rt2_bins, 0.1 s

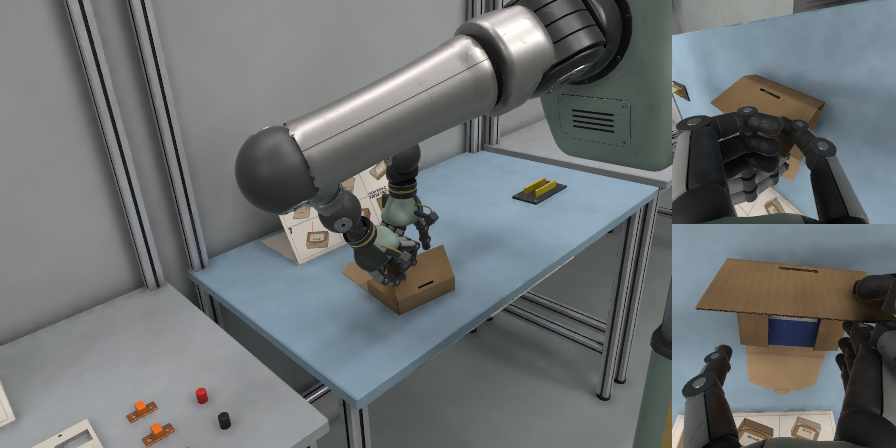R 443 111 76, 1 1 -100, -1 100 1, 126, tips 0 -72 145, 23 73 146, 0 72 147, -23 71 146. L 382 190 83, -2 -58 -82, 3 82 -58, 0, tips 0 -1 144, 23 -11 108, 0 -12 109, -23 -12 109. Base. Camera -286 848 649, 72 -55 -42, -64 -77 -9

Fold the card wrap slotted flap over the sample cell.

0 129 117 134 130 124 128 0 128 128 128 128 129 127 128 128 128 128 128 128 130 128 124 128 128 128 255 128 128 128 128 128 128 128 128 128 128 128 128 128 128 128
